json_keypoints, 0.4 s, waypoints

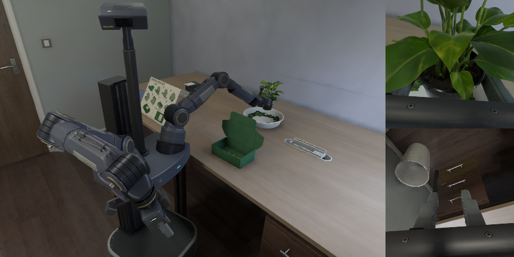R 499 -401 287, 23 30 -93, -79 61 0, 32. L 318 931 191, 10 95 -29, 100 -10 1, 85. Base. Camera 836 -759 848, -51 73 -46, 82 57 0
{"right": {"points": [471.8, -436.1, 398.7, 519.9, -416.5, 287.4, 478.3, -384.8, 287.3]}, "left": {"points": [306.8, 817.0, 225.9, 370.7, 925.9, 191.1, 266.1, 936.3, 190.5]}, "base": [0.0, 0.0, 0.000]}

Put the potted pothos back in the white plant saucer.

{"right": {"points": [472.1, -435.4, 398.8, 520.1, -415.9, 287.4, 478.5, -384.2, 287.3]}, "left": {"points": [287.4, 850.2, 149.7, 344.5, 962.4, 115.6, 242.1, 967.5, 114.7]}}
